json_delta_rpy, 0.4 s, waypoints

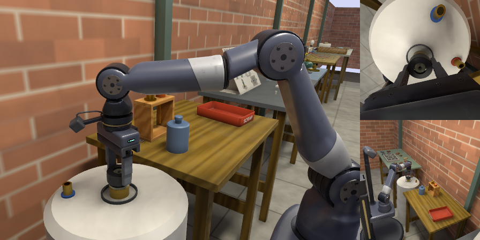R 499 324 56, 0 -1 -100, 97 -24 0, 57. Base. Camera 76 725 402, 51 -79 -34, -83 -55 5

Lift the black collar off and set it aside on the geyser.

{"arm": {"position": {"x": -28.8, "y": -21.9, "z": 37.4}, "rotation": {"roll": -0.1, "pitch": 0.0, "yaw": -8.1}, "grip": 0.43}, "base": {"forward": 0.0, "left": 0.1, "turn_left": 0.0}}
